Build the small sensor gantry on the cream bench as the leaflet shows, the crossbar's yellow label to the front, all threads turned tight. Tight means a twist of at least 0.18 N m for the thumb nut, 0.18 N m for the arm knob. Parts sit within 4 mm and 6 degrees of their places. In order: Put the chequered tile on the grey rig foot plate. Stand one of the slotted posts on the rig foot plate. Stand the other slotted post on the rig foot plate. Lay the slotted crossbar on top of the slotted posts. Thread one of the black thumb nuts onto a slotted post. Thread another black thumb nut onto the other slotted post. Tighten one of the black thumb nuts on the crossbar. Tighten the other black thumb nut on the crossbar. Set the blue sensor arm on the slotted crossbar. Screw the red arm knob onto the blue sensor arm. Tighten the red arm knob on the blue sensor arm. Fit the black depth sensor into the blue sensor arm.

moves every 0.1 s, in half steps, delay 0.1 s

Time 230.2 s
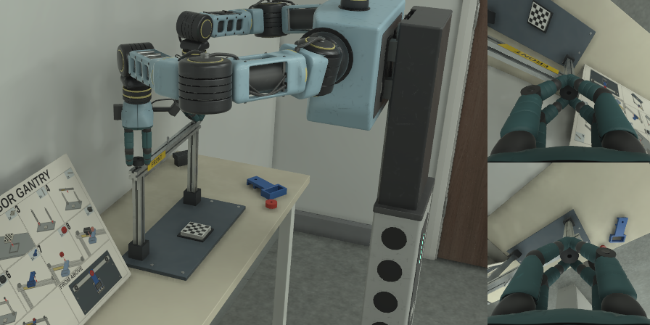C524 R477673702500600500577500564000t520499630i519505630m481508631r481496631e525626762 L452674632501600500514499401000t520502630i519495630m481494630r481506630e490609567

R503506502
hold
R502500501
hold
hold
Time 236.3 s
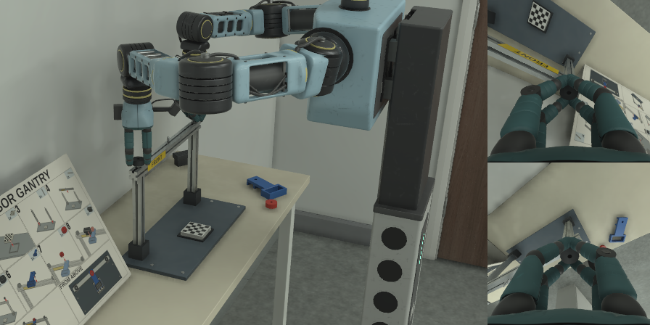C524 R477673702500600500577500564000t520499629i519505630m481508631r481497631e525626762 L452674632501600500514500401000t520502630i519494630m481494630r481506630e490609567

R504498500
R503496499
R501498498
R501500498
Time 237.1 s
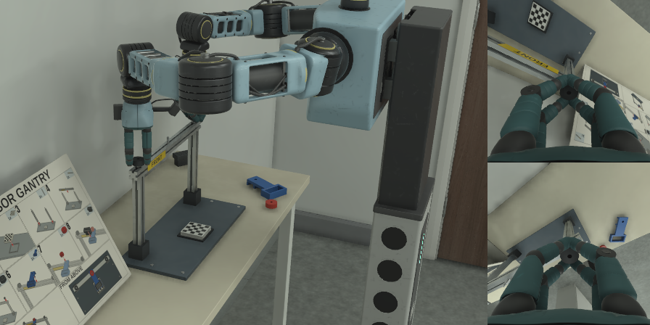C524 R477673702500600500577500564000t520499629i519505630m481508631r481496631e525626761 L452674632501600500514500401000t520502630i519495630m481494630r481506630e490609567

R502504501
R502504501
R503504502
R503504502
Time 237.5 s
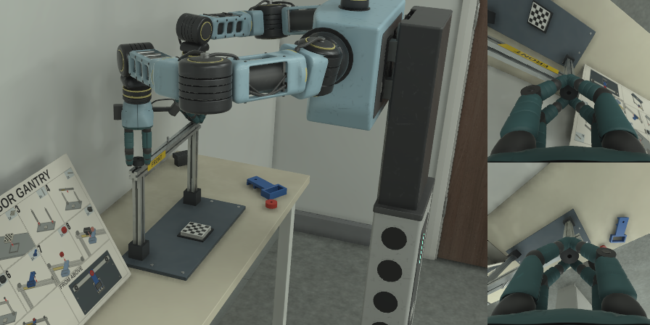C524 R477674702500600500577500564000t520499629i519505630m481508631r481496631e525627761 L452674632501600500514500401000t520502630i519495630m481494630r481506630e490609567

hold
R502506501
hold
R502504501
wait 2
R503502502
R502500501
hold
R502500501
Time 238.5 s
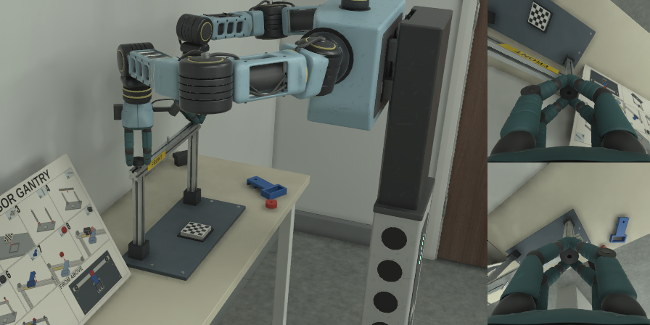C524 R477674702500600500577500564000t520499629i519505630m481508631r481496631e525627761 L452674632501600500514499401000t520502630i519494630m481494630r481506630e490609567

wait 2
R503500502500508500500 L502498501500508500500
R504498505500548500500 L502498501500550500500
R504498505500596500500 L502498501500598500500
R504498505500632500500t499504498i500491496m500491496r500509496 L504498500500632500500
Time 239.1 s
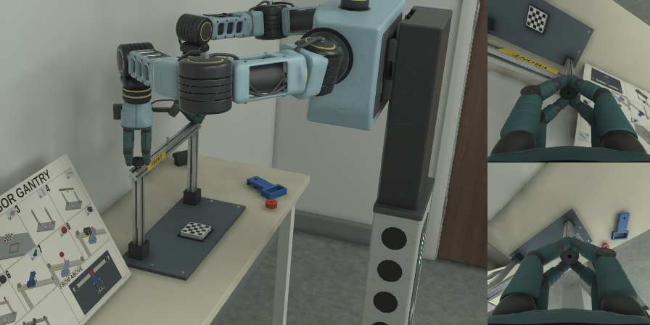C524 R477674702500600500585500553000t520499629i519505630m481506630r481498630e525627761 L452674632501600500500500400000t520501630i519494630m481494630r481506630e490609567

R504498505500648500500i500492496m500493496r500508496 L504498500500648500500
R503498502500654500500i500491496m500491496r500509496 L504498500501654498500e499494502
R503498502500656500500t499506497i500490495m500490495r500511494 L503498502501656498500
R503498502500658500500i500489495m500489495 L503498502500658500500
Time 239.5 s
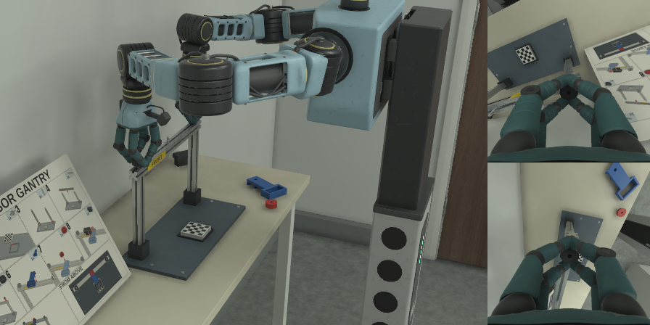C524 R477674703500600500597500475000t520498630i519505630m481506630r481498630e526630761 L452674632501600500427500431000t520501630i519494630m481494630r481506630e490610566

R503498502500658500500 L503498502500658500500
R502498501500658500500e499512493 L503498502500658500500
R503498499500656500500e497494498 L502498501500656500500
R503498502500656500500 L503498499500656500500
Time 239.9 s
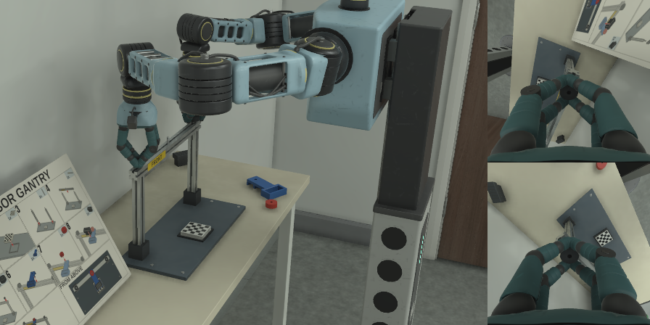C524 R477674703500600500542500409000t520498630i519505630m481506630r481498630e527633760 L452674632501600499401501513000t520501630i519494630m481494630r481506630e490609566

R503498502500658500500 L504498500500658500500
R503498502500658500500e500502500 L504498500501658498500e497498501
R502498501500658500500e499492502 L503498502501658498500
R502498501500658500500 L502498501501656498500
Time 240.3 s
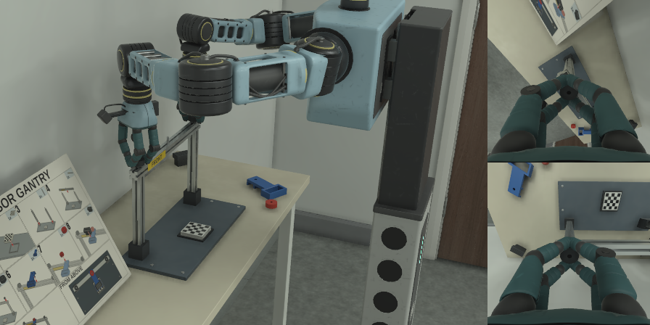C524 R477674703500600500457500410000t520498630i519505630m481506630r481498630e526633760 L452674632501600499446501584000t520501630i519494630m481494630r481506630e490610566

R503498502500658500500 L502498501500658500500
R503498502500656500500e499496502 L503498502502658501500
R503498502500656500500 L503498502502658501500
R503498502502656501500e500498500 L504498500501656498500e501498503
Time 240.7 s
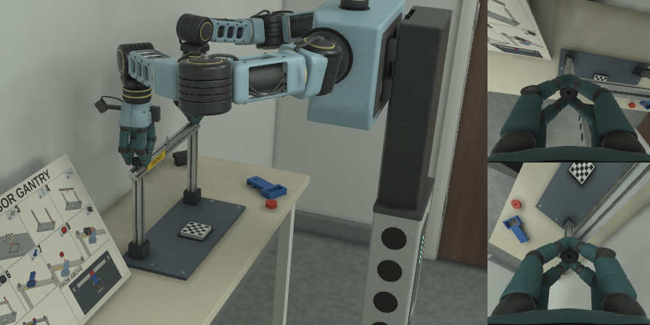C524 R477674703500600500403500475000t520498630i519505630m481506630r481498630e526633760 L452674632500600499531501595000t520501630i519494630m481494630r481506630e490609567

R503498502500658500500e499502497 L502498501501656498500
R503498502502658501500e499494502 L502498501501656498500
R503498502499658502500 L503498502500658500500
R503498502502658501500 L504498500500658500500
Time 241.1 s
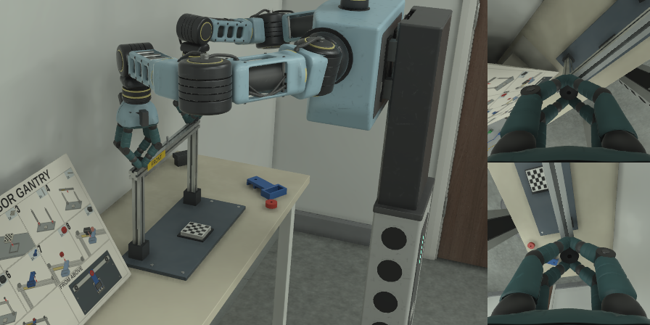C524 R477674703500600500419500559000t520498630i519505630m481505630r481498630e526633760 L452674632501600500593499537000t520501630i519494630m481494630r481506630e490609567

R503498502500658500500e501514494 L504498500500658500500
R502498501500658500500 L503498502501658498500
R504498500500648500500m500490495 L502498501501650498500
R504498500500604500500t499501499i500495497m500496497r500504497 L502498501500606500500t499500499i500505497m500505497r500495497
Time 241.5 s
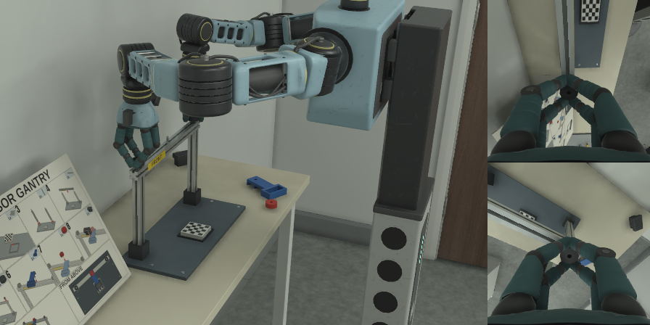C524 R477674703500600500494500600000t520498630i519505630m481505630r481498630e527635760 L452674632500600499588499452000t520501630i519494630m481494630r481506630e490610566

R504498500500548500500t499491501i500506500m500506500r500492500 L504498500500548500500t499510501i500495500m500495500r500505500e498494503
R503494502500472500500t499484501i500513501m500512501r500485501 L504496500500470500500t499517502i500488501m500488501r500511501
R503492502500410500500t499484501i500515501m500513501r500484501e494476506 L503494502500408500500t499517502i500486501m500487501r500512501
R503492502500370500500t499488501i500514501m500513502r500485501 L502494501499370502500t499512501i500487501m500488501r500510501
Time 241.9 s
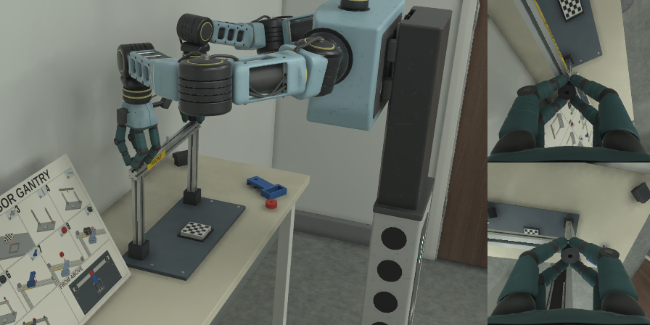C524 R477674703500600500515500599007t519487630i519511630m481511630r481490630e527637759 L452674632501600500576499435008t519513631i519488630m481487631r481512630e490610566

R502496501500352500500t500496500r500493500 L502496501499352502500t500504500i500491501m500492500r500505501
R502498501500346500500i500502500m500502500r500499500 L502498501499346502500i500497500m500497500r500501500
R502498501499352502500t500501500i500499500m500499500 L503498502500352500500t500499500i500501500m500501500
R502498501499392502500i500498500 L503498502500392500500m500503500
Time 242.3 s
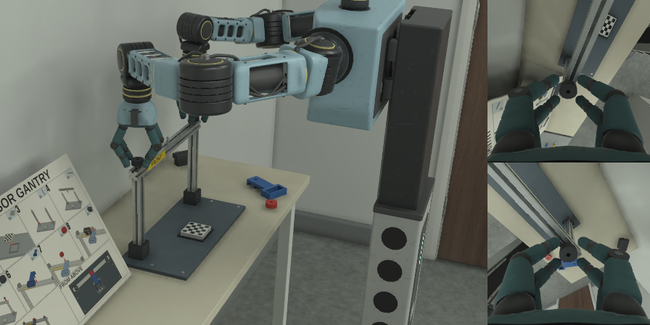C524 R477674703500600500439500579024t519480631i519521631m481521631r481480631e526632760 L452673632500600499599500510025t519520631i519479631m481478631r481519631e490610566

R503498502500438500500m500498500 Lt500499500i500502500
hold
L503498499499492502500
hold
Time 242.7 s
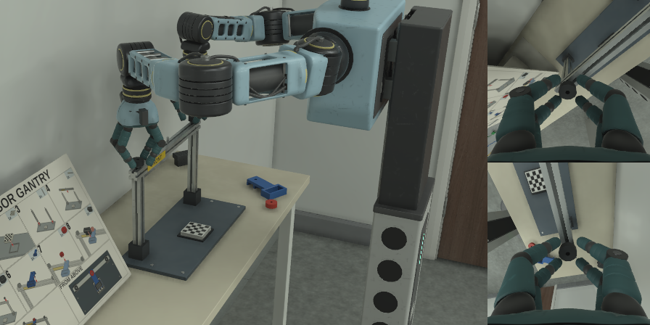C524 R477673703500600500414500551021t518481631i519519631m481519631r481481631e526631760 L452673632501600500589500545022t518519631i519481631m481481631r481518631e490610566

hold
L503498502500500500500
R502500501500474500500 L503498502500474500500e499492502
R502500501500428500500e498486503 L503498502500428500500
R503498502500384500500 L502498501500384500500
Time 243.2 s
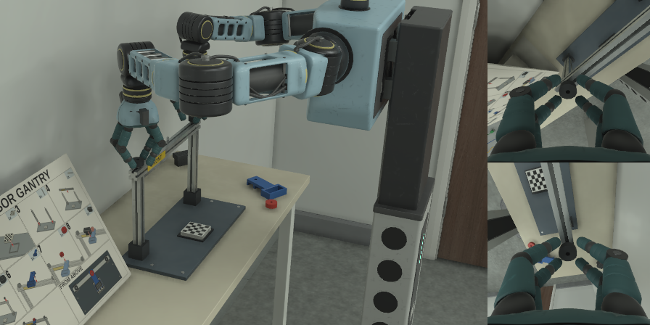C524 R477673703500600500413500549021t518481631i519519631m481518631r481481631e526631760 L452673632500600499588500548022t518519631i519481631m481481631r481518631e490610566

R503498502500360500500 L502498501499358502500
R503500502500348500500 L502498501499348502500
R502498501500346500500 L503498502499346502500
R502498501500344500500 L503500502499344502500
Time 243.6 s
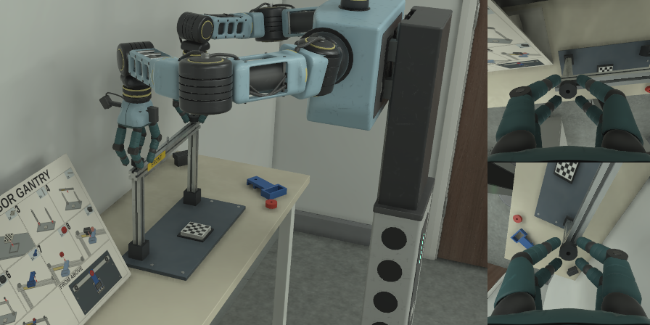C524 R477673703500600500402500481021t518481631i519519631m481518631r481481631e526628761 L452673632500600500536500593021t519519631i519481631m481481631r481518631e490609566

R503498502500344500500e498482503 L503500502500344500500e498498503
R503500502500342500500 L502498501500344500500
R503500502500342500500 L502498501499344502500
R503500499500344500500 L504498500497342501500
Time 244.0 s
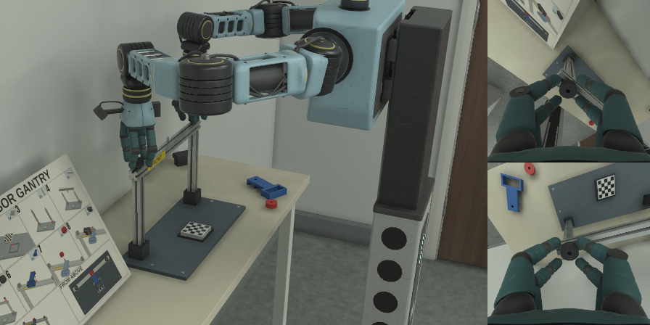C524 R477673703500600500452500412021t518481631i519519631m481518631r481481631e526626762 L452673632501600500452500588021t519519631i519481631m481481631r481518631e490609566

R503498499500344500500 L504498500497342501500
R502498501500344500500e497482501 L503498502500342500500e498496503
R502498501500344500500 L502498501499344502500
R503498502500344500500 L502498501499344502500
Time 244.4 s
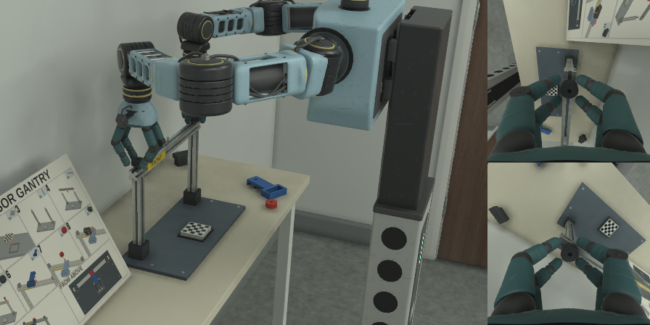C524 R477673703500600500537500407021t518481631i519519631m481518631r481481631e525624762 L452673632501600499402501518021t519519631i519481631m481481631r481518631e490610566

R503500502500344500500 L502500501499344502500
R503500502500342500500t500504500i500495500m500495500r500505500 L503498502500344500500t500495500i500505500m500505500r500496500
R502500501500342500500 L503498502500344500500e499494502
R502498501500342500500t500505500i500495500m500495500r500505500e498490499 L502498501500344500500t500495500i500505500m500505500r500496500
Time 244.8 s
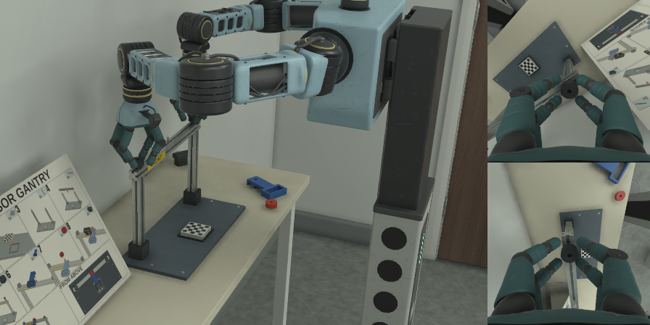C524 R477674703500600500595500469020t518482631i519518631m481518631r481482631e525622763 L452673632500600499423500436020t519518631i519482631m481482631r481518631e490610566

R503498502499344502500t500505500i500495500m500495500r500505500 L502498501499342502500t500495500i500505500m500505500r500496500
R503498502499372502500t500505500i500495500m500495500r500505500 L502498501499370502500t500495500i500505500m500505500r500496500
Rt500505500i500495500m500495500r500505500 Lt500495500i500505500m500505500r500496500
R503498502500468500500t500505500i500495500m500495500r500505500 L504500500500468500500t500495500i500505500m500505500r500496500
